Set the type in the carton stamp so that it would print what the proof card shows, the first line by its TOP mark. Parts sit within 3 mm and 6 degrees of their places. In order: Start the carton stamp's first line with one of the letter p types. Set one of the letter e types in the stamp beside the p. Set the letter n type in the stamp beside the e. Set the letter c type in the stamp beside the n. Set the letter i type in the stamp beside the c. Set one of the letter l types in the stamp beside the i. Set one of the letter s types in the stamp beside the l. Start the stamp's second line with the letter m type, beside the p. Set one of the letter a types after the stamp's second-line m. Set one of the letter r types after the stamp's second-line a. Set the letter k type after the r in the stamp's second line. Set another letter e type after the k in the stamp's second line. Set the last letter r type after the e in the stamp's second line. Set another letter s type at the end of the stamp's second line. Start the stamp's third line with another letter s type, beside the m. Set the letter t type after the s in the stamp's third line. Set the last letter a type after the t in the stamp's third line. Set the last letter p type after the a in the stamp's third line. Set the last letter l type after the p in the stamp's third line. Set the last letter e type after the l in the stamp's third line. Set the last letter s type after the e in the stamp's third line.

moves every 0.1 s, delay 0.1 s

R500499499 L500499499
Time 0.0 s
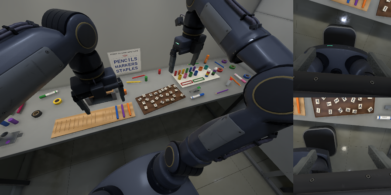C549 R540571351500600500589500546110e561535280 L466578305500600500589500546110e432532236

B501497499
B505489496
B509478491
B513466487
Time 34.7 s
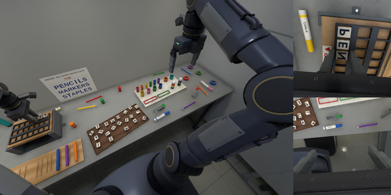C549 R540571351500600500589500546110e562535279 L345636324500600500547500412031e389564260

L536485504
L549489505
L556494506
L559497506
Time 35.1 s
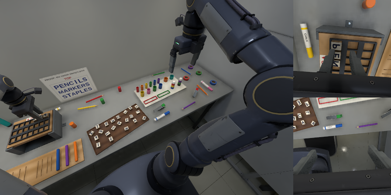C549 R540571351500600500589500546110e561535279 L361631326500600500547500412031e397555257

L560499506
L559500506
L561501507
L558502507
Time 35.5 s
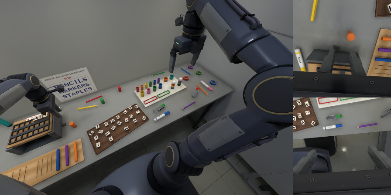C549 R540571351500600500589500546110e561535280 L387631330499600500547500412031e405548256

L559503507
L558504506
L559504506
L559505506
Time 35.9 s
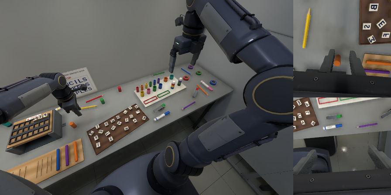C549 R540571351500600500589500546110e561535280 L412633333500600500547500412031e412546260

L558506506
L559508506
L557509506
L558511507
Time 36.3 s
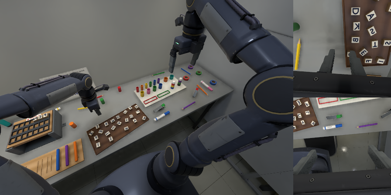C549 R540571351500600500589500546110e561535279 L438636336500600500547500412031e421546267

L558512507
L557515506500501499500
L554518505
L545521505
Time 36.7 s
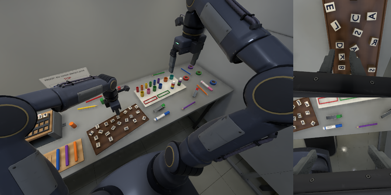C549 R540571351500600500589500546110e561535279 L462642339500600500546500411031e432550277

L536523503
L521519502
L509514500
L501507499
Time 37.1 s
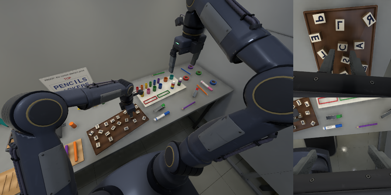C549 R540571351500600500589500546110e561535279 L476651341500600500546500411031e439554283

hold
L499499499
L500499499
hold
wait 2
